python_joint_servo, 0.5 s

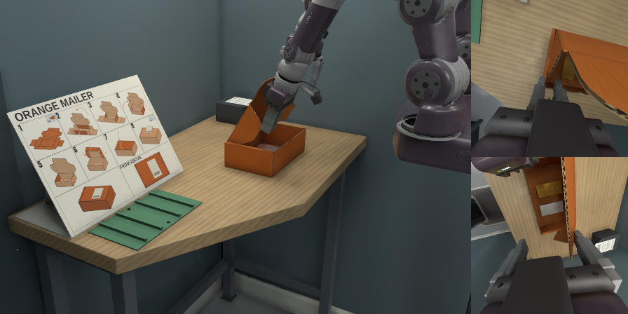R joints -20 19 13 98 -5 40 -66, 472 -52 244, 18 0 -98, 98 0 18, 94. L joints -13 15 33 102 -25 10 38, 478 111 147, 35 -1 -94, 2 -100 1, 20. Torso joints 782. Base. Camera -66 1253 582, 45 -80 -39, -87 -50 1
right.servo_j([-0.353, 0.327, 0.227, 1.716, -0.095, 0.700, -1.152])
right.gripper.move(0.094)
left.servo_j([-0.224, 0.270, 0.579, 1.785, -0.439, 0.171, 0.670])
left.gripper.move(0.020)
torso.move(0.782)
base.move(0.000, 0.000, 0.000)

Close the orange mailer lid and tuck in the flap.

right.servo_j([-0.370, 0.283, 0.264, 1.796, -0.096, 0.638, -1.130])
left.servo_j([-0.025, 0.414, 0.300, 1.790, -0.006, 0.511, 0.026])
